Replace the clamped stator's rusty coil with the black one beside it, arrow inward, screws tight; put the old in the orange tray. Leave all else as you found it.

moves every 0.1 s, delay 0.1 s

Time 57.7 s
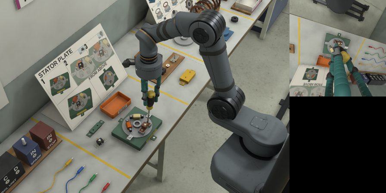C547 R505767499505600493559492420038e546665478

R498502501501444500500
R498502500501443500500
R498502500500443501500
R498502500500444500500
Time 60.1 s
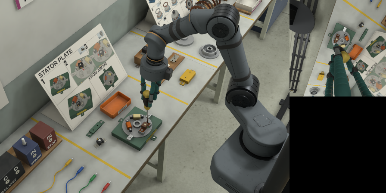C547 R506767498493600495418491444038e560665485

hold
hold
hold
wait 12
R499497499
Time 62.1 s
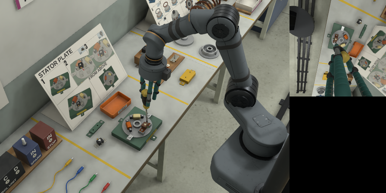C547 R505765497493600498404492474037e560664483

R498500500500555500500
R498500500499555500500
R498500501499555500500
R498500501499555500500
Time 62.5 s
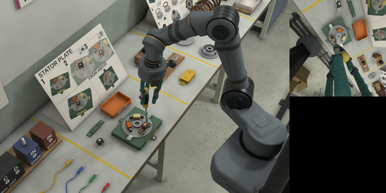C547 R504765497494600504415493553037e558663480

R499500501500555500500
R499500501500555500500
R499500502500555500500
R500500502499555500500
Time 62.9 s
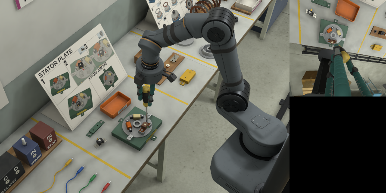C547 R503765498499600507481493598037e553663477

R500500502499555500500
R501500502500555500500
R501500502500555500500
R501499501500555500500
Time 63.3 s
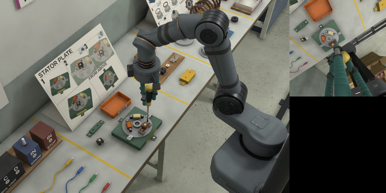C547 R504765499504600505560493580037e549664477

R502500501500555500500
R502500501500554500500
R502500501500554500500
R502500500500555500500e499502504
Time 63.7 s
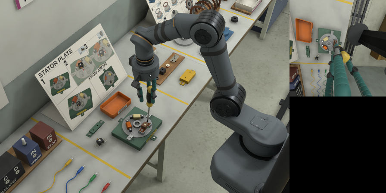C547 R504765499507600500599493511037e546665477

R502500500500555500500
R503499500499555500500
R502499499499555500500
R501500498500555500500
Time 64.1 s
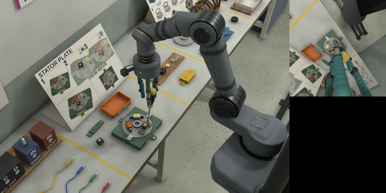C547 R505765499505600494575492434037e547665478

R501501498500551499500
R501504499500532500500
R501507500500507500500
R500505501500478500500
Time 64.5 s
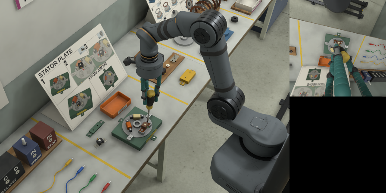C547 R506767498502600493537492407038e547664477

R498502502500456500500
R497502502501446500500
R497502501501444500500
R498502501501443501500
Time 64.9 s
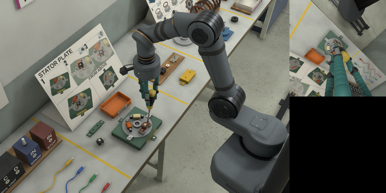C547 R505767499507600496589492455038e545665478

R498502501500443501500
R497502500500444501500
R497502499500444500500
R498502499500443501500
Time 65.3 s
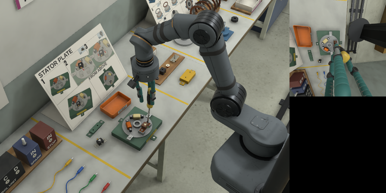C547 R504767499508600503593492536038e546665477

R498502498500443501500
R499502498500444501500
R499501498500444500500
R499501498500444500500
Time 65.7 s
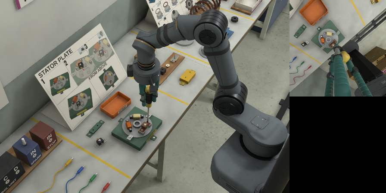C547 R504767498503600507536492593038e550664477

R500501498500444500500
R501501498500444500500
R501501498500444500500
R502501499500444500500
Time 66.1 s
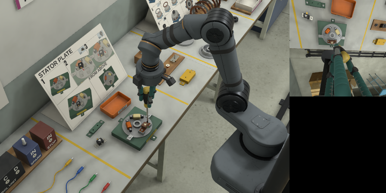C547 R504767497496600507455492589038e555663478

R502501499500445500500
R502501500500445499500
R502501500500444499500
R502501501500444500500
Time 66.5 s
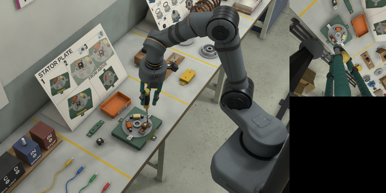C547 R505767497493600502404493526038e559663482

R503501501501445500500
R503501502501445500500
R502501502501448499500
R501501502500468499500
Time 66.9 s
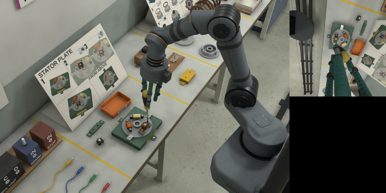C547 R506767498493600495415492448038e560665485

R501501501500489500500
R501501500501498500500
R500501500
hold
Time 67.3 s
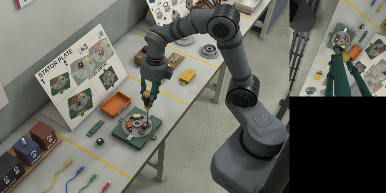C547 R506767498493600495421492440038e560665485

hold
hold
hold
hold
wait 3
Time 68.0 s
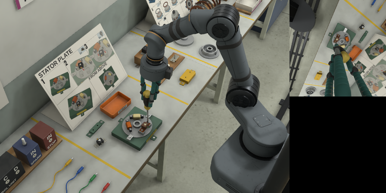C547 R506767498493600495420492440037e560665486

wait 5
R500500500
R499492500500502499500
R499483500500505499500
R497482500499516499500
R496486500498529499500
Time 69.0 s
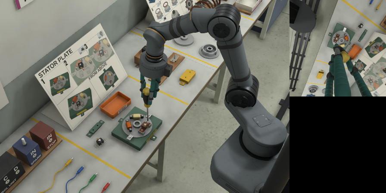C547 R505762498494600495414492449037e561664484

R495493501497541498500
R494498502497548497500
R496500502496550497500
R497500503496550497500
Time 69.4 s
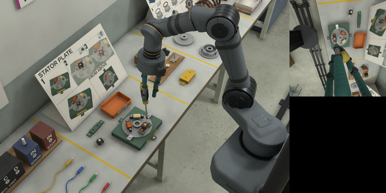C547 R503760498495600495401496515037e559664484

R498500503497550497500
R498500502497551497500
R499501501497551497500
R501501501497550497500
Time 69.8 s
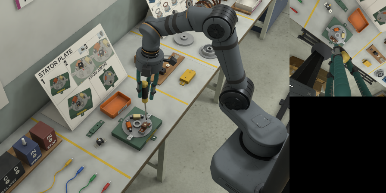C547 R502760499495600494439502579037e556664483

R502500502497550497500
R502500501497551497500
R502500499497551497500
R502500498497550497500
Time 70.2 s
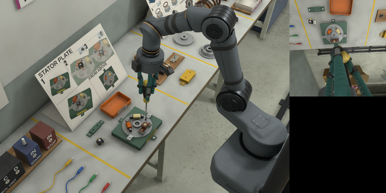C547 R503760500495600494510507599037e556663481

R503500497497550496500
R503500496497551496500
R502500495498551496500
R501499495498550496500
